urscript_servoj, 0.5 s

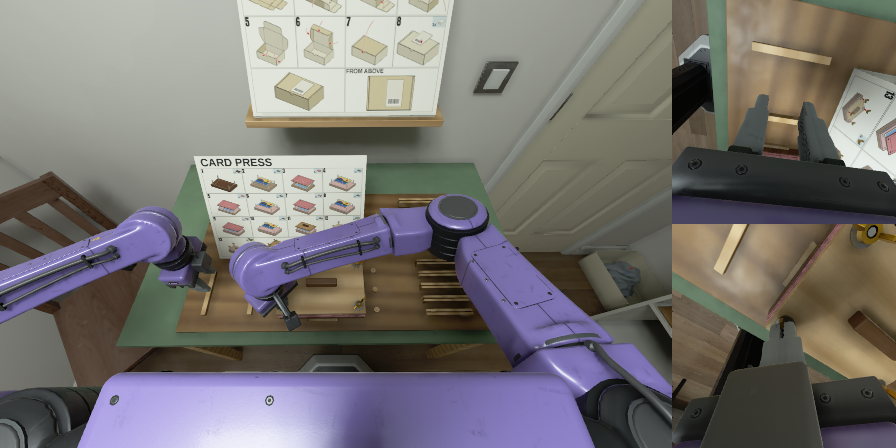R joints 75 -4 81 99 -74 -102 89, 288 132 95, 0 0 -100, 74 -67 0, 3. L joints 91 90 73 138 -74 -95 -12, 334 308 131, 0 0 -100, 100 0 0, 34. Torso joints 822. Base. Head 0 57. Camera 120 0 704, 54 0 -84, 0 -100 0
servoj([1.3175, -0.0693, 1.4176, 1.7314, -1.2874, -1.7866, 1.5496]) # right
rq_move(248) # right
servoj([1.5848, 1.5761, 1.2707, 2.4084, -1.2856, -1.6512, -0.2173]) # left
rq_move(163) # left
set_torso([0.822])
set_base([0.000, 0.000, 0.0000])
set_head([0.0009, 1.0000])

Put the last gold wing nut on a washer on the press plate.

servoj([1.3156, -0.0700, 1.4124, 1.7277, -1.2931, -1.7790, 1.5443]) # right
rq_move(255) # right
set_base([0.000, 0.000, -0.0002])
